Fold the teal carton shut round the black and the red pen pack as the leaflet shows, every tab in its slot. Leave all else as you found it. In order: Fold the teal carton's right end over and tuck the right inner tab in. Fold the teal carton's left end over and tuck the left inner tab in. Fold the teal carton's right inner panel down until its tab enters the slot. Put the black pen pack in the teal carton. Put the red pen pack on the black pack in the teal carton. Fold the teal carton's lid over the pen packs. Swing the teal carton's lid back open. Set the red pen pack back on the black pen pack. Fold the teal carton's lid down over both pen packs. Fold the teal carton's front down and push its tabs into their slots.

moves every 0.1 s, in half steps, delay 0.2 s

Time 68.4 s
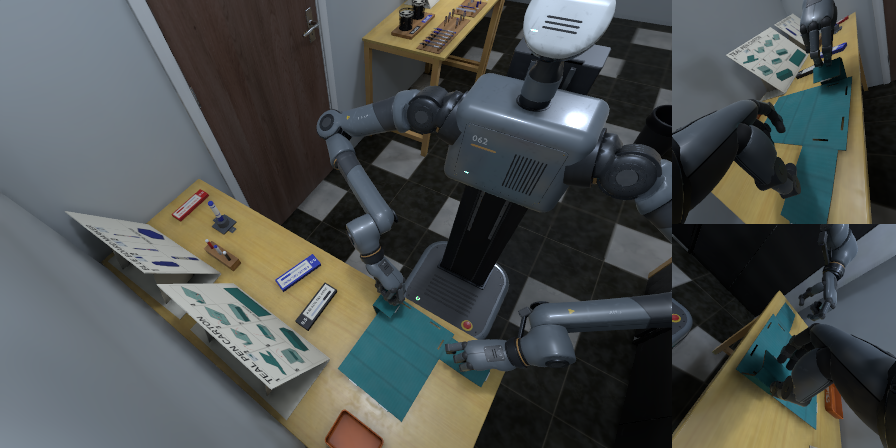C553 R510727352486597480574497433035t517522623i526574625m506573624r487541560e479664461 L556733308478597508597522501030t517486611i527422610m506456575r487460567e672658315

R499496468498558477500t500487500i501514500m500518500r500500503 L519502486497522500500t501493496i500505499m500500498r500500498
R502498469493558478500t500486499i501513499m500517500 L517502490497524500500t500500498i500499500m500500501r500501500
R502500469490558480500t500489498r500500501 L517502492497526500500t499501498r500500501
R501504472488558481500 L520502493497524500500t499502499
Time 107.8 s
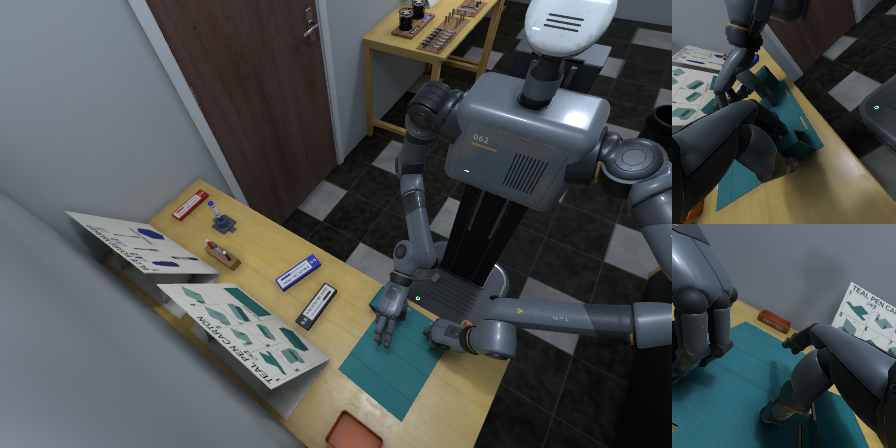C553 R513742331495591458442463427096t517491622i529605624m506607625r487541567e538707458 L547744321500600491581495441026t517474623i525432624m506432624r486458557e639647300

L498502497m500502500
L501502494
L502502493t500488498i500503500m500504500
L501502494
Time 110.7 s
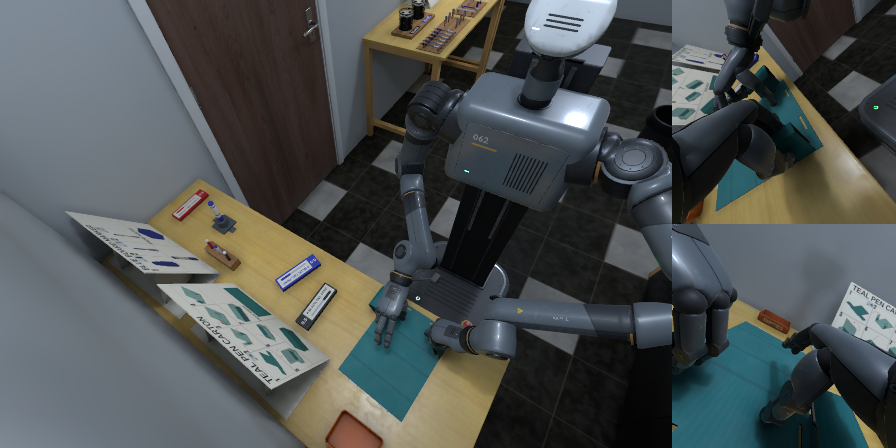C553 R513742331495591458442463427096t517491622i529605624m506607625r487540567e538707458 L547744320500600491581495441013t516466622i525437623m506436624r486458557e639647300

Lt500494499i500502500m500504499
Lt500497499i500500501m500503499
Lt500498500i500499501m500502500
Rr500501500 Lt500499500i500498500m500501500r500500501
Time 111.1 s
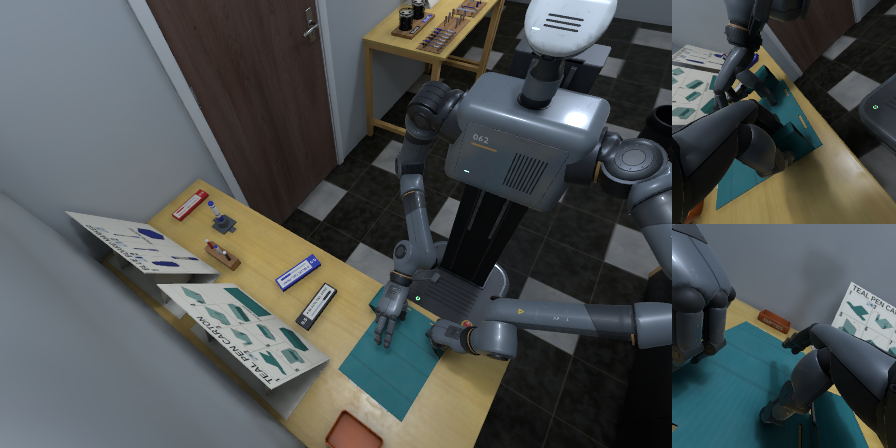C553 R513742331495591458442463427096t517491622i529605624m506607625r487540567e538707458 L547744320500600491581495441009t517465622i525439623m506439624r486458557e640647300

Lt501500500i500498500r500501502
Lt501500500i500498500m500501499r500501503
L498502497t500501500r500501504
Rr500499500 Li500499500
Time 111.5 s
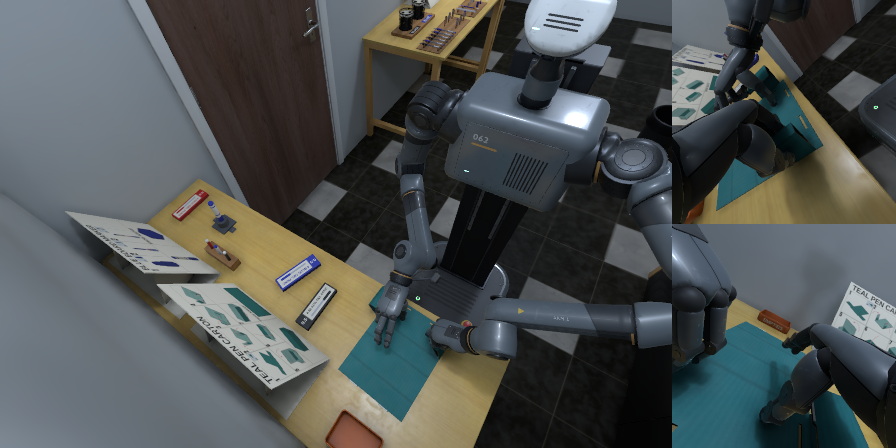C553 R513742331495591458442463427096t517491622i529605624m506607625r487540567e538707458 L547743320500600491581495441012t516467623i525438624m506438625r487458557e640647300

Lr500501503
hold
Lt500499500r500500501
L499504496r500499499
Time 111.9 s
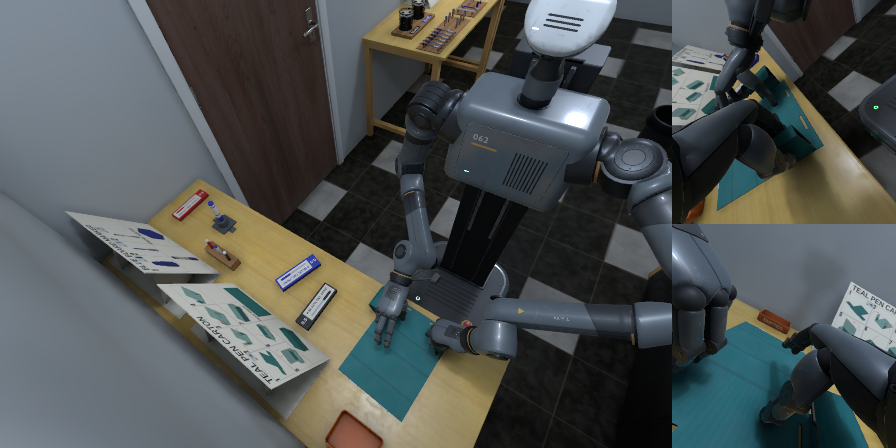C553 R513742331495591458442463428096t518491622i529605624m506607625r487540567e538707458 L547743320500600491581495441016t517470623i525436624m506439625r487459562e640647300

Lt500501500i500499500m500499500
Lt500501500i500498500m500498500
Lt500502500i500497500m500497500
Lt500502500i500497500m500497500
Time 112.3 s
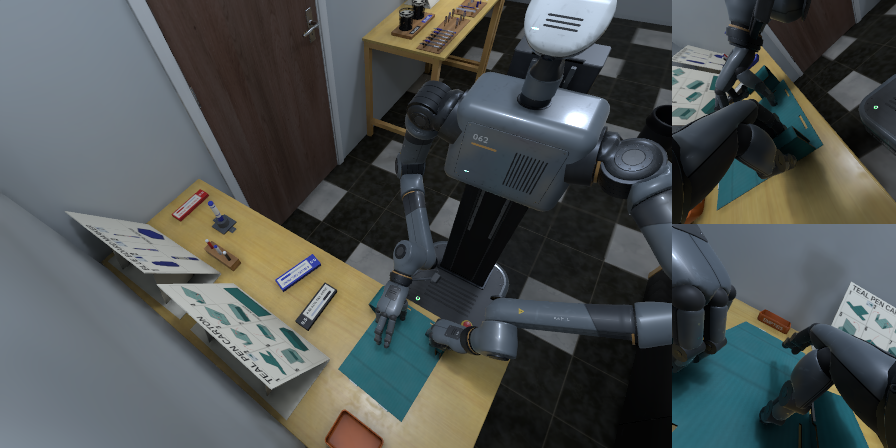C553 R513742331495591458442463428096t518491622i529605624m506607625r487540567e538707458 L547743320500600491581495441017t517471624i525436624m506438625r487459562e640647300

Li500499500
Rr500501500 Lt500501499i500501500
Li500501500
hold
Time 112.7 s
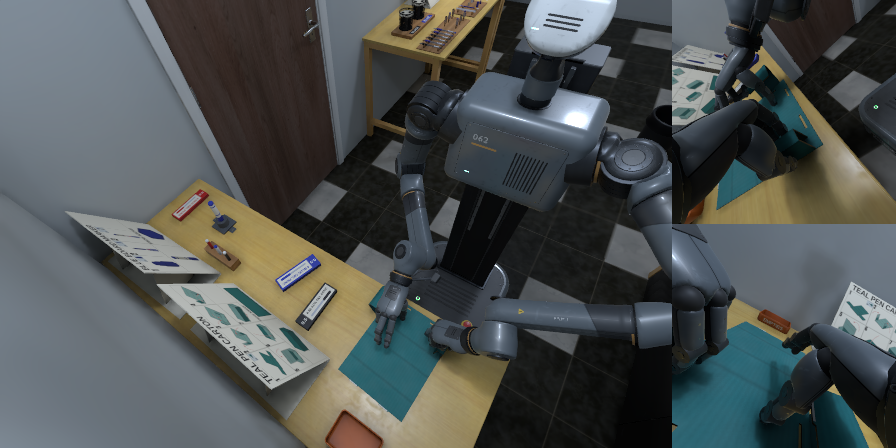C553 R513742331495591458442463427096t518491622i529605624m506607625r487540567e538707458 L547744320500600491581495441024t516474624i525433624m506434625r487459562e640647300

hold
Rr500499500 Lt501499500
Lt501498500
hold
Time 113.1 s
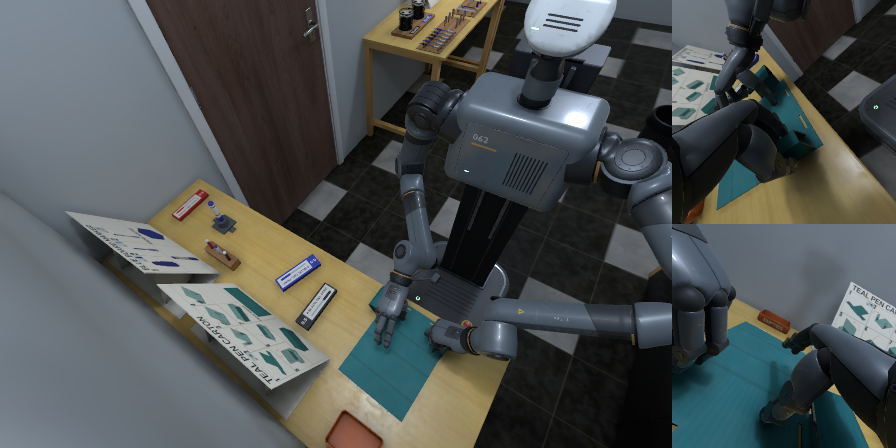C553 R513742331495591458442463428096t518491622i529605624m506607625r487541567e538707458 L547744320500600491581495441025t516476623i525434624m506434625r487459562e640647300

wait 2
Lt500498500
Lt500497500
hold
Lt500498500i500499501r500501505
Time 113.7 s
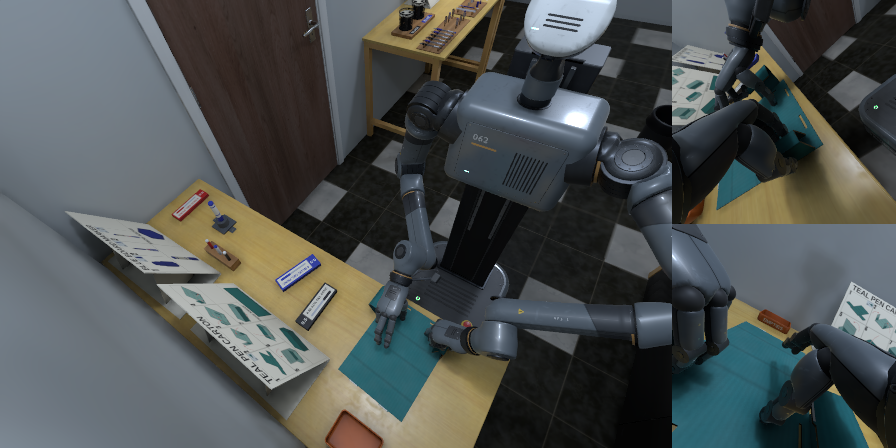C553 R513742331495591458442463427096t518491622i529605624m506607625r487540567e538707458 L547744320500600491581495441025t517475623i525434624m506434625r487459562e640647300

L496504498t501495499i500501500m500503499r500501504
Lt501491498i500503499m500505498r500501500
Lt501490498i500504499m500505498r500500497
Rr500501500
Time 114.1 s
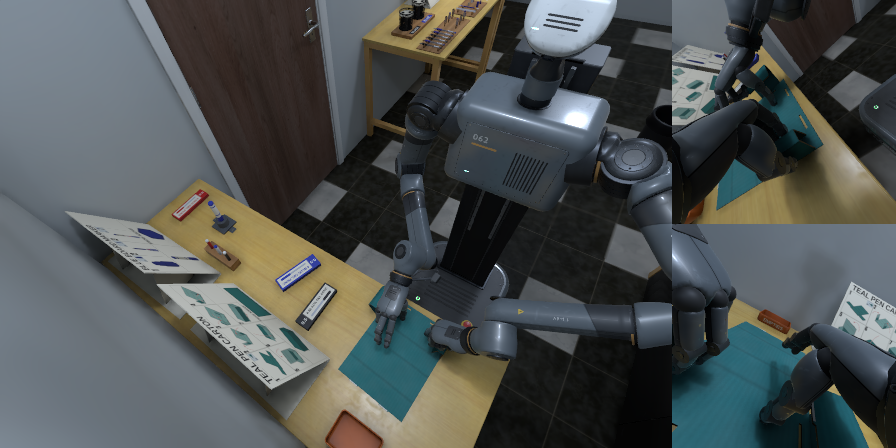C553 R513742331495591458442463427096t518491622i529605624m506607625r487540567e538707458 L547744320500600491581495441024t517474624i525433625m506434625r487460566e640647300

Li500502500m500504499r500500497
L497502500t500495499i500501500r500500497
Lt500496499m500503500
Rr500499500 Lt500498500i500499500m500501500r500499497
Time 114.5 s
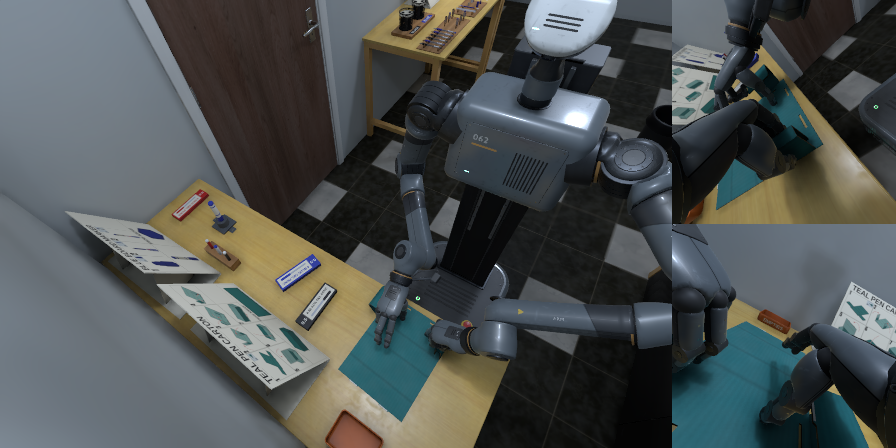C553 R513742331495591458442463427096t518491622i529605624m506607625r487541567e538707458 L547744320500600491581495441017t517470623i525437624m506437624r487460561e639647300

Lt500499500i500498500r500499499
Lt501500500m500499500r500499501
Li500498501r500500502
Lr500500503
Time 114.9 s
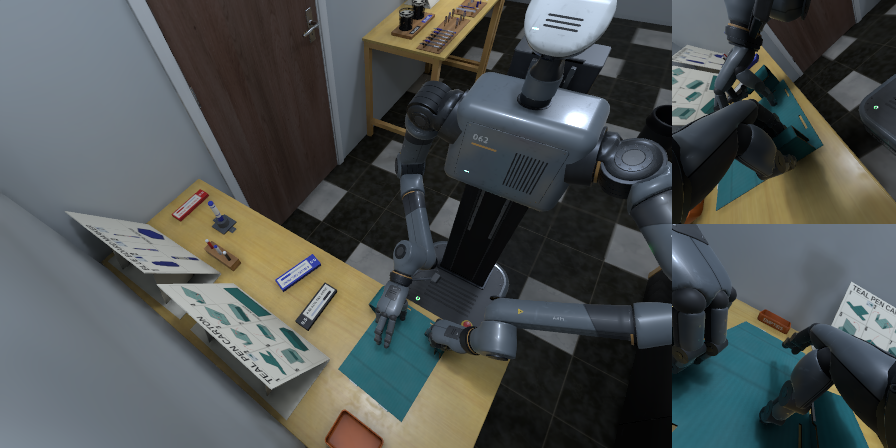C553 R513742331495591458442463427096t518491622i529605624m506607625r487540567e538707458 L547744320500600491581495441018t517471623i525436624m506437624r487459559e639647300

Lt500499500r500501503
Lt500501500m500498500r500501505
Lr500501505
hold
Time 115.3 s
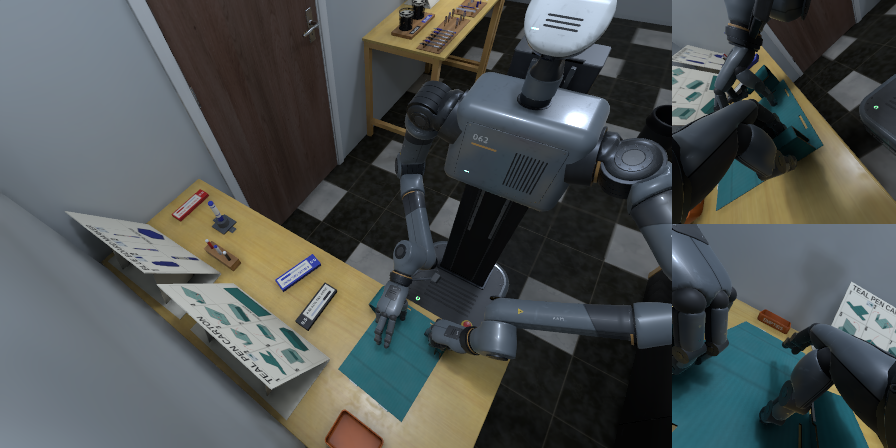C553 R513742331495591458442463427096t518491622i529605624m506607625r487540567e538707458 L547744320500600491581495441020t517472623i525434625m506436624r487459563e639647300

Lt500499500
hold
Lt500498500
hold
hold
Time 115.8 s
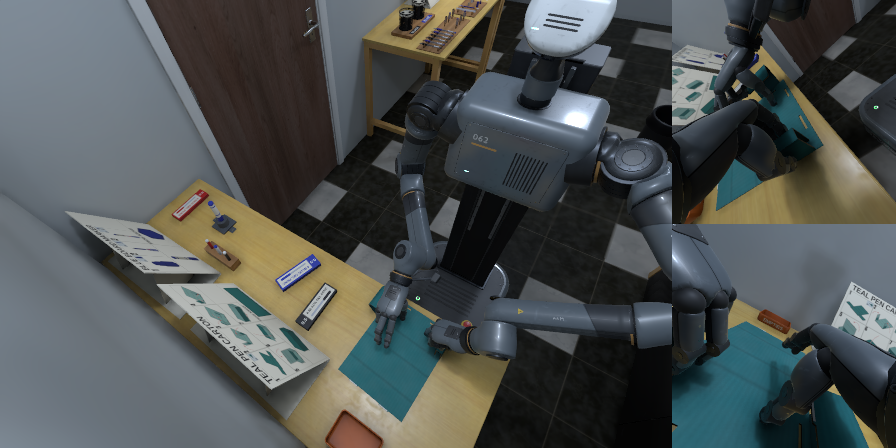C553 R513742331495591458442463427096t518491622i529605624m506607625r487540567e538707458 L547744320500600491581495441022t516473624i525434625m506435624r487460567e639647300

Rt502501500 Lt500497500
hold
Lt501497500
Rr500501500
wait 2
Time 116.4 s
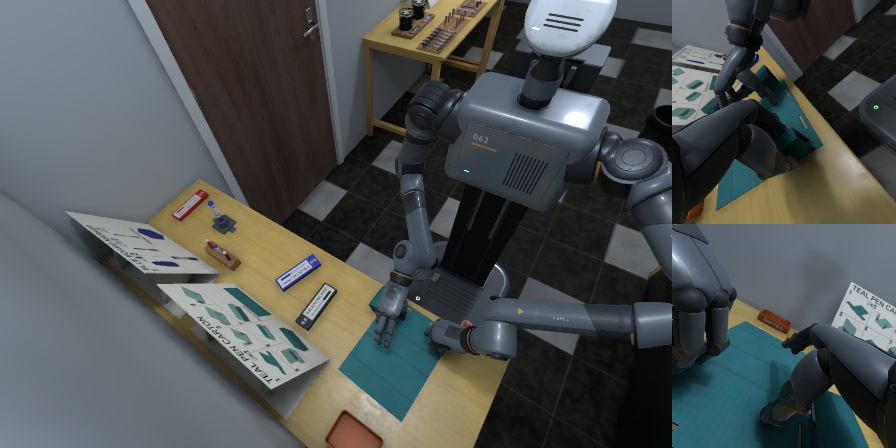C553 R513742331495591458442463427096t517491622i529605624m506607625r487540567e538707458 L547744320500600491581495441021t517472624i525434625m506435624r487460567e639647300

Rr500499500
Rr500499500
hold
hold
hold
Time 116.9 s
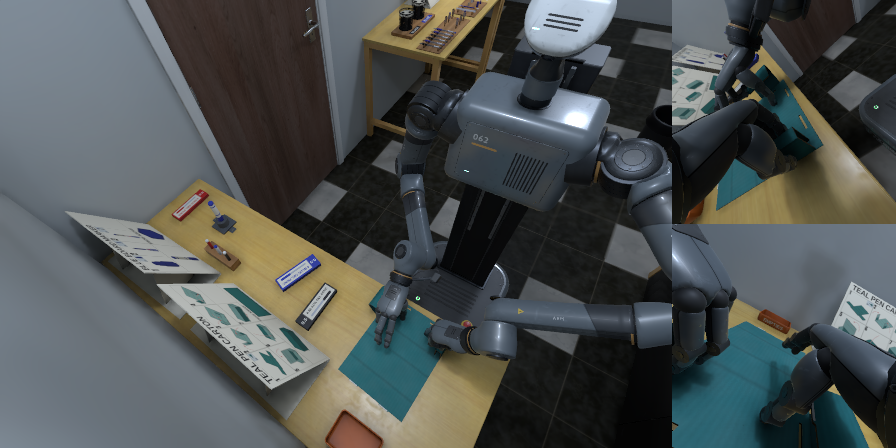C553 R513742331495591458442463427096t517491622i529605624m506607625r487540567e538707458 L547744320500600491581495441021t517472624i525434625m506435624r487460567e639647300

hold
Lt501498499
hold
L498508497503500498500
L498514497506500495500t500498499e483498498
L498516497
L499520496
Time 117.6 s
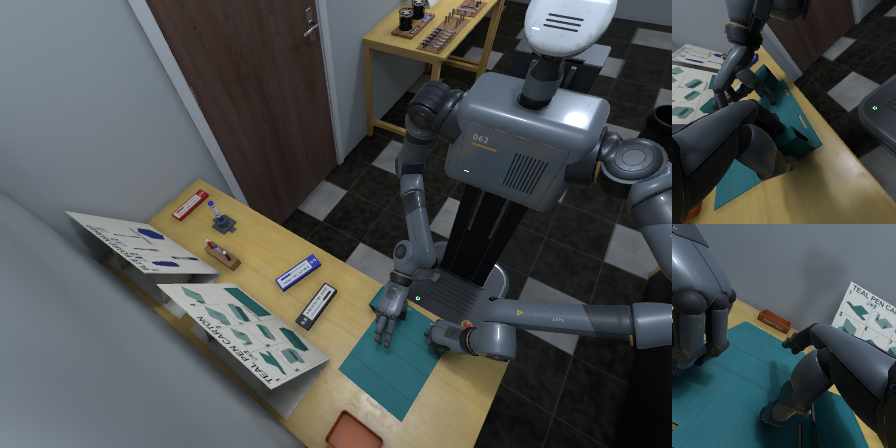C553 R513742331495591458442463427096t517491622i529605624m506607625r487540567e538707458 L547744320501600492581495441021t517472623i525434625m506435624r487460567e639647300

Lt500497500
L502516496502498496500t500496500
hold
Lt500495500
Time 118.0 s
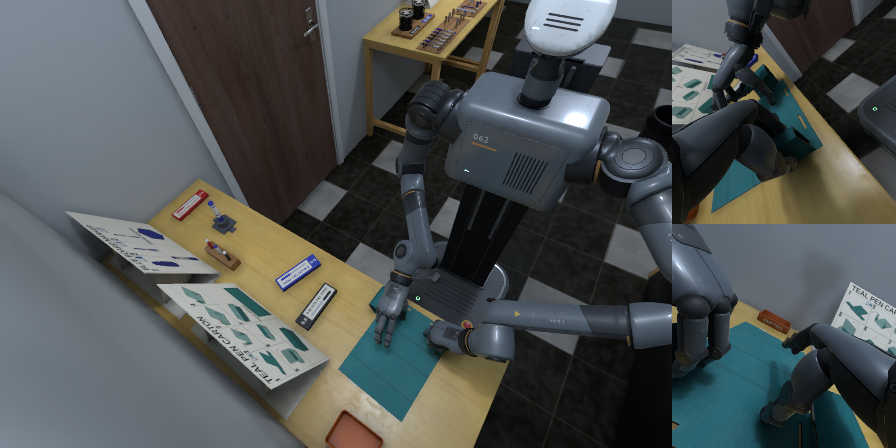C553 R513742331495590458442463428096t517492622i529605624m506607625r487540567e539707458 L546745320501600493581495441023t517474623i525434625m506435624r487460565e637647300

L504516495503500498500r500500503
hold
Lt501495499
Rr500501501 Lt501495499r500500503
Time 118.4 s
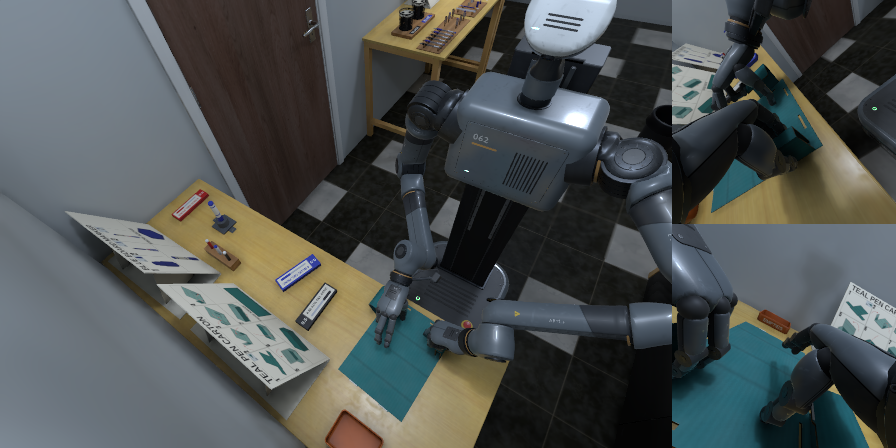C553 R513742331495590458442463428096t517492622i529605624m506607625r487540567e539707458 L547745320501600493581495441022t517473624i525434625m506435624r487460565e637647300

Lt501494499
Rt503500500
Rr500500499 Lt500494498r500500504
Rr500499499
Li500499500m500499500
L500516497500498497500t501498499i500496500m500496500
L500512497497498500500t501499499
L500510497
Rt503500501 L500508497t500499499
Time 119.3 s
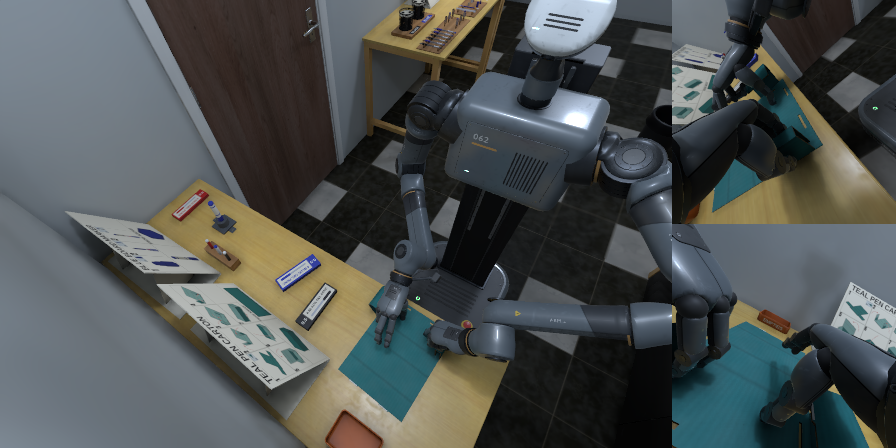C553 R513742331495590458442463428096t518492621i529605624m506607625r487540567e539707458 L547745320500600492581495441024t517473623i525433625m506433624r487460566e638647300

L502498496504500499500t500500499
L502484496t500501500
L502472496504500502500r500499500
L502466496505500506500t499502501r500500498
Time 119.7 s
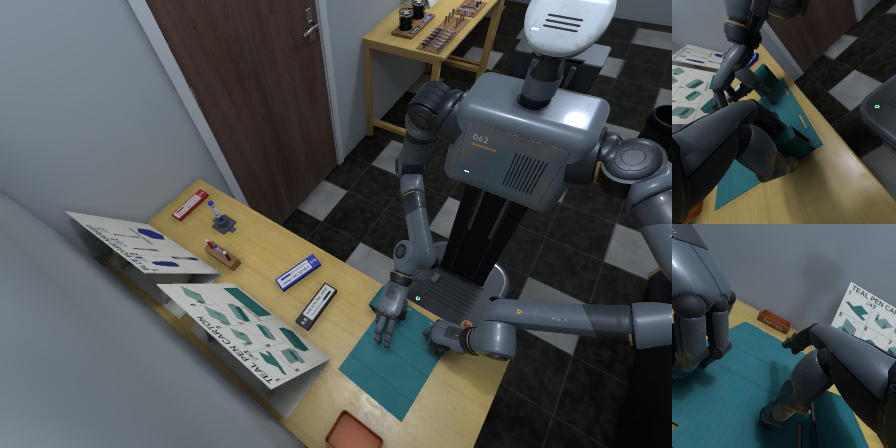C553 R513742331495590458442463428096t518491622i529605624m506607625r487540566e539707458 L547745320499600491581496442026t517473622i526431625m506431624r487460569e639647300

R498520497 L500464497
L499464496t500501501r500500498
Rt502500500 L498466497r500500499
L498466497e504476499
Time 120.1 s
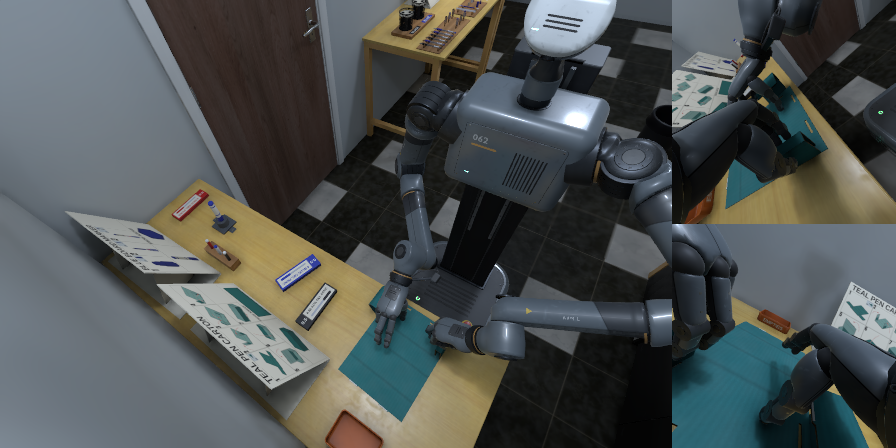C553 R513742331495591458442463428096t518491622i529605624m506607625r487540566e538707458 L547737320496600493581500441028t517475623i526430625m506431624r487460568e643643300

L498474497e502478499
hold
L499502498
Rt503500500
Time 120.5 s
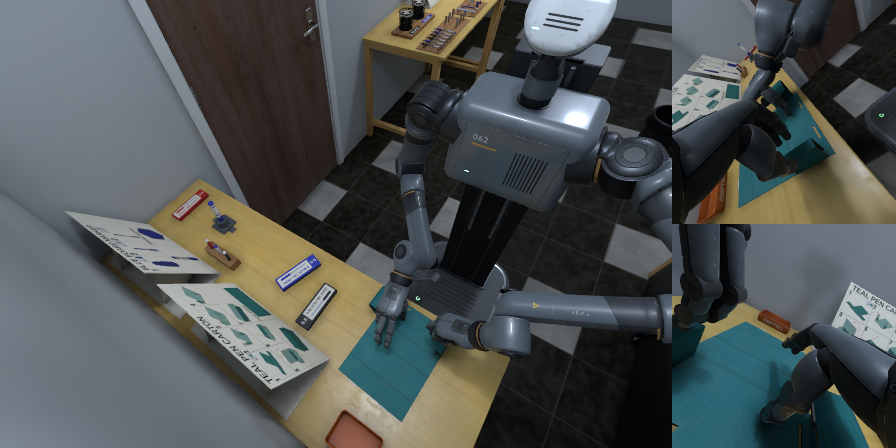C553 R513742331495591458442463428096t517491622i529605624m506607625r487540566e539707457 L547729320496600493581500441029t517476624i526430625m506431624r487460567e644638300

hold
hold
hold
L496502498
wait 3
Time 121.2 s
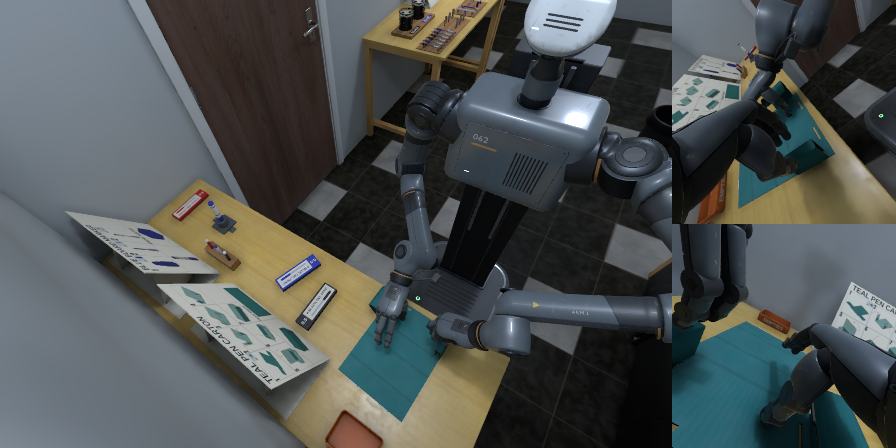C553 R513742331495591458442463427096t517491622i529605624m506607625r487540566e539707458 L547729320496600494581500441029t517476624i526430625m506431624r487460567e644638300

Rr500500501
Rt504500500
hold
hold
hold
Rr500500499
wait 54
R498470491498496504500t501513504i500495501m500495500 L488496494504480505500t500504500i500496500m500496500
R503420488502488506500t500518503i499490501m500490500 L477488492507458510500t500510500i501490500m500490500
R509390488506480508500t498516501i499490500m500488500 L475484494508452511500t500515500i501486500m500486500
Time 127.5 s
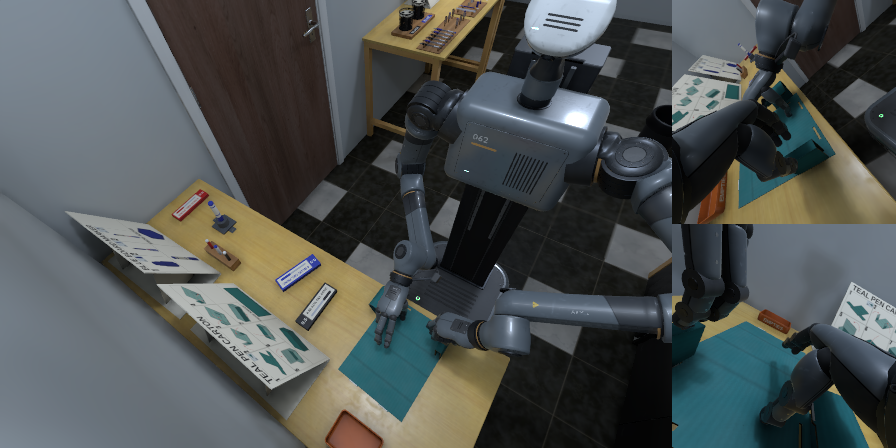C553 R513742331495591459442464427096t518492622i529604624m506607625r487540566e539707458 L547729320496600494582500443029t517476624i526430625m506431624r487460567e644638300

R512396499512474509500t498508499i499492499m500488500 L476484498508452511500t500517500i502484500m500484500
R507424512514460509500t499505499i499492499m500488500e396470498 L476486498508452511500t500518500i502483500m500483500
R500460523517450512500t500506500i499489500m500488500e382452516 L474488495507450512500t500515500i502484500m500483500
R494484529515446514500t500502500i499489500m500488500 L475492494506450515500t500516498i501488499m500483500
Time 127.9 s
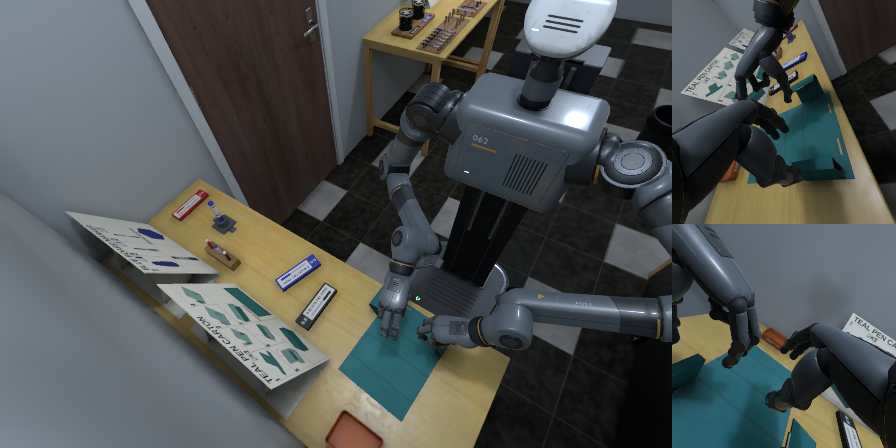C553 R515720330496593464459466416065t517510624i528591625m506592625r487540566e525705455 L541726319490599498597509476064t517493624i527413625m506413625r487460567e650646302

R491494532515444514500t500502500i500495500m500495500 L476494495506452515500t500511498i501493499
R492500533514444515500t500502500i500496500m500496500 L481498494505452516500i501495499
R491502534512444513500t500501500i500498500m500499500 L481502494504452519500i500496499
R488506537510444513500t500507499i500495499m500495499r500500498 L481506494504452519500
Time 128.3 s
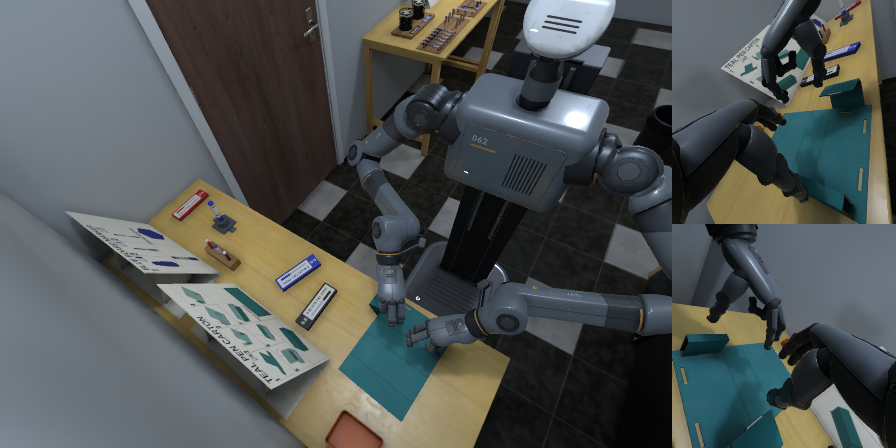C553 R514717336498597474500474403050t517514624i527580625m506580625r487540566e501692459 L535724318481598498597519513096t517512622i529397624m506394625r487460567e655663309

R487510540508442514500t500501500i500499500m500499500r500500501 L482508493504452519500
R484514542505442516500r500500501 L484512495506452521500e491582572
R481516544502444516500 L485514496504452522500e484576575
R479518546501444514500 L483514498503452520500
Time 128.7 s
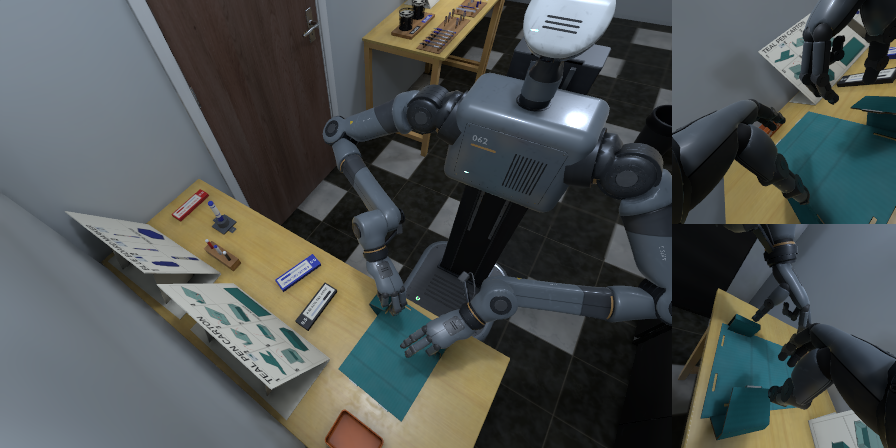C553 R512718344497598479538482409042t517518623i526576624m506577624r487540566e483671462 L531725317470595494585530543096t517513622i529394623m506393625r487460567e656683322

R478518544500446513500 L483512498504456519500
R486512528500466507500 L490508500502474513500
hold
L502502499500498500500
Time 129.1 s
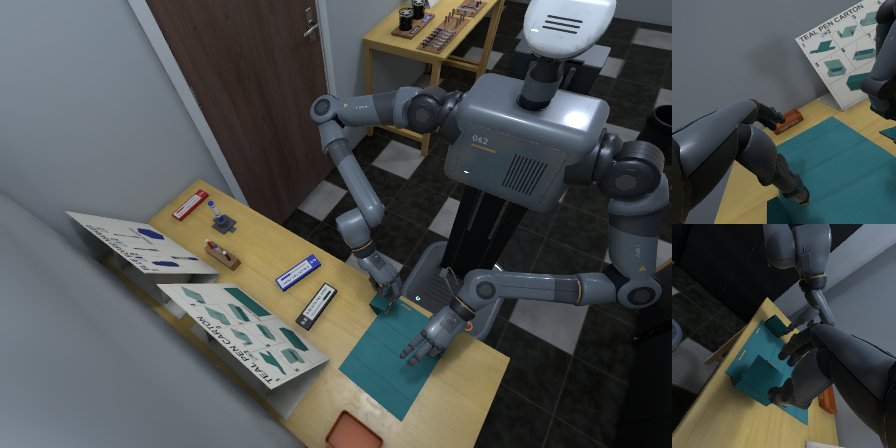C553 R508722353494597477574489433045t517516624i526578625m506578625r487540567e476652463 L527727316459590485560539570096t517513622i529394623m506393625r487460567e651698338

hold
hold
hold
R498500501
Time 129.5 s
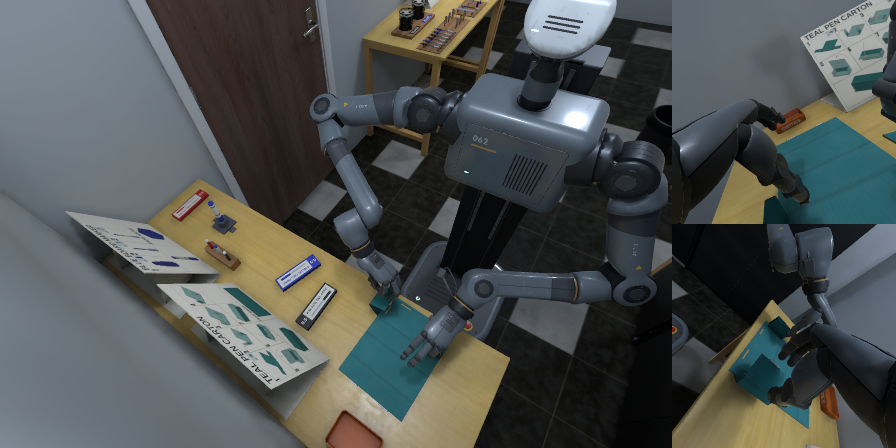C553 R507722354494597477577490437045t517516624i526578625m506578625r487540567e476651462 L527727316458589484556540573096t517513622i529394623m506393625r487460567e651699340

L500500503
hold
L501498502
hold
L500500500
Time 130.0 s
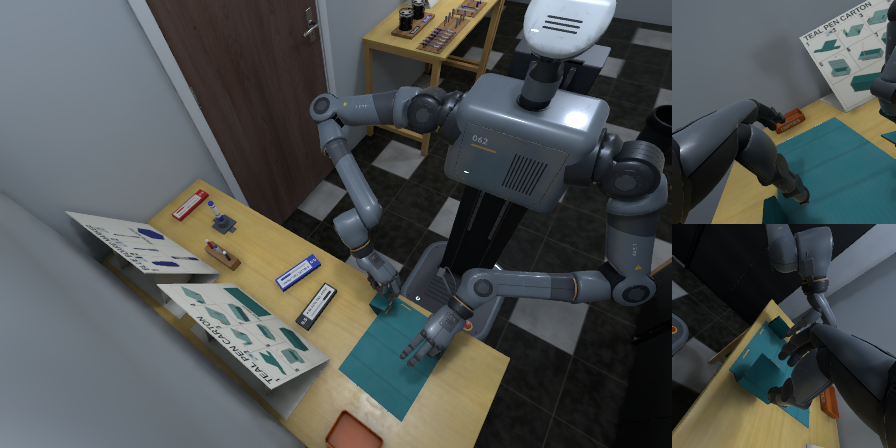C553 R507722355494597477577490437045t517516624i526578625m506578625r487540567e476651462 L527727316458589484556540573096t517513622i529394623m506393625r487460567e650699340

hold
R500504503 L501514502
R498510507499500498500 L507536502500502500500
R496514508 L510550503
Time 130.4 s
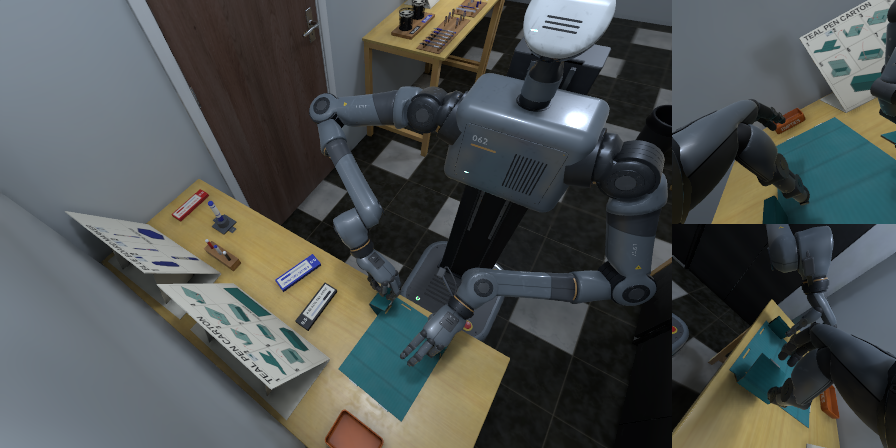C553 R507723355495597477577490437045t517516624i526578625m506578625r487540567e476651462 L527727316458589483556540573096t517513622i529394623m506393625r487460567e650699340

R494514509498500497500 L510552500500504500500
R496514511 L507546500e506502508
R496514511499500498500 L504538499e501502504
R496516508498500497500 L501530502e498504507
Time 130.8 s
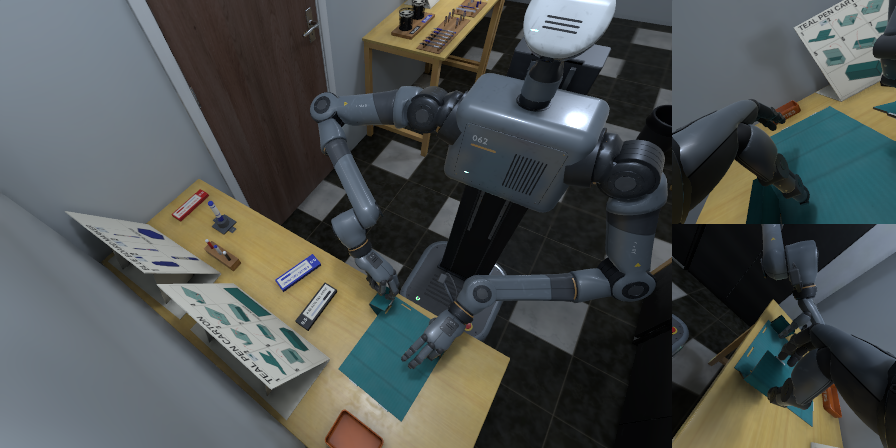C553 R506725356496597476577488437045t517516624i526578625m506578625r487540567e476651464 L528736317458589484558539572096t517513622i529394623m506393625r487460567e652700343

R493520508495500494500 L500526500e498504507
R492528509492498493500 L500518500
R487536510490496490500 L502520499
R487540510489496486500 L502518499497500500500t501501500
